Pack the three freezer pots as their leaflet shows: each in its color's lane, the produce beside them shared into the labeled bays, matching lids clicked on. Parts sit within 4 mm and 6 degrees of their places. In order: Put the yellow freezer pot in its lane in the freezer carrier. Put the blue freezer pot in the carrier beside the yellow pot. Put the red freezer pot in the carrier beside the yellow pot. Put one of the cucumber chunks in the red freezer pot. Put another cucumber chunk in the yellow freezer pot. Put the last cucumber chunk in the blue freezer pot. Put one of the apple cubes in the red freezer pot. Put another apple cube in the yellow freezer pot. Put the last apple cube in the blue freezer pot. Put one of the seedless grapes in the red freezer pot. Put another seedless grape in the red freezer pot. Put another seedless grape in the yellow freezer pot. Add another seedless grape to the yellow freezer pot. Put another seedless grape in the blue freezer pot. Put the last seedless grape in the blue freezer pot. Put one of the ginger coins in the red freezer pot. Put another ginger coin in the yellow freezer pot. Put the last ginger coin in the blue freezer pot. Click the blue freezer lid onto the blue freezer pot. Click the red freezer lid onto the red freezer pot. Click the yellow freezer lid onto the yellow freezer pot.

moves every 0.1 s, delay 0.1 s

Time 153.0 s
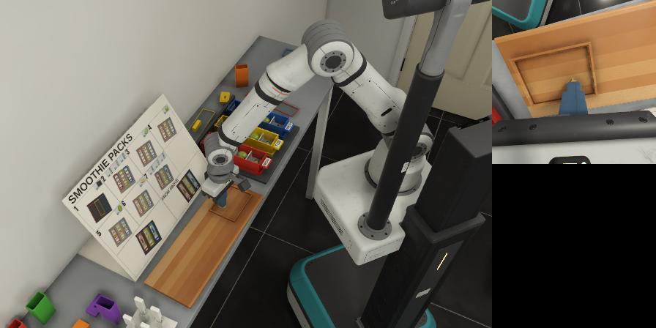C549 R485786457500600500443500418000e546657466

R499481497
R499485498
R500491500
hold
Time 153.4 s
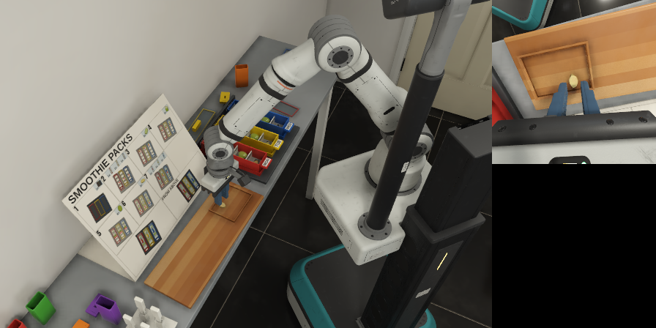C549 R485780456500600500443500418023e550654467

hold
R500500500
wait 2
R500504500500497500500
R500508500500495500500
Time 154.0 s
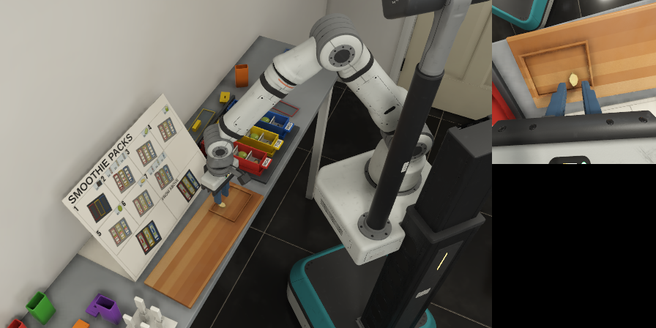C549 R485779457500600500443500418023e550654467

R500514500
R500517500
R500516500
R500512500500500500491
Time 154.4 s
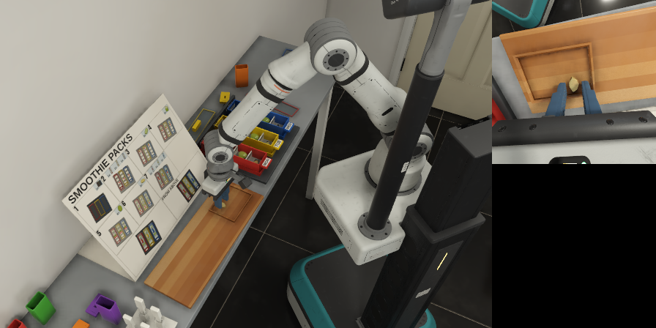C549 R485785457500600500446500416023e547656466

R500506500
R501503500
hold
hold
hold
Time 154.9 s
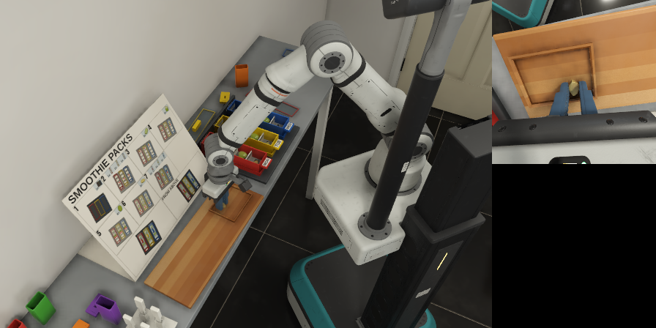C549 R485787457500600500446500416015e546658466

hold
R500492500
R501483502
R506476510500502500500
R512475520500506500500
R518477531500514500500
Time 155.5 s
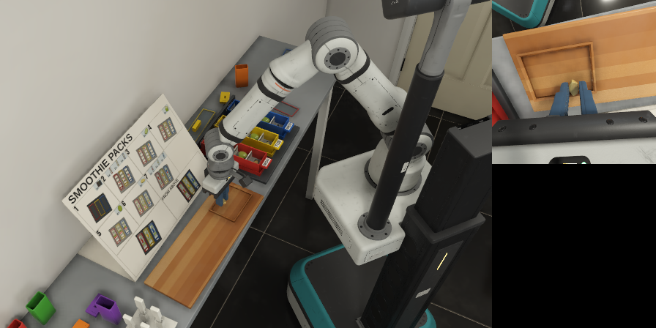C549 R486781458500600500446500416015e549654467

R522480540500522500500
R526485546500527500500
R528490549500529499500
R528493550500529499500
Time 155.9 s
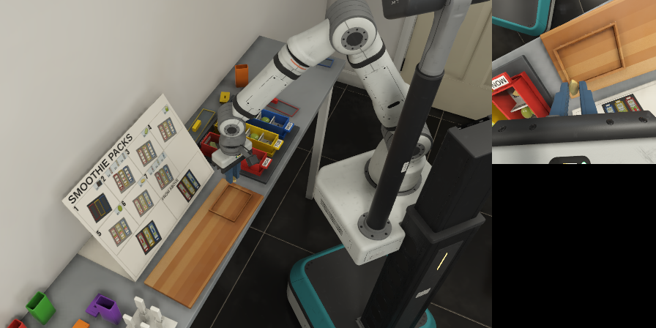C549 R494773473499600500425499434015e559647475

R528496550501529499500
R528498550501530500500
R528499550501530500500
R528500550500530500500
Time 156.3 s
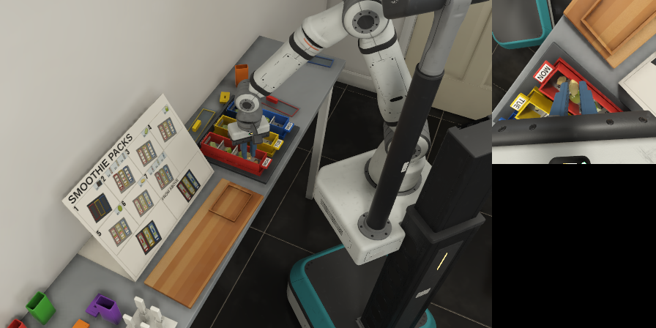C549 R505771493500600500405500470015e567643483

R528500550500529499500
R528500550500529499500
R528500550501529499500
R528502550501526500500
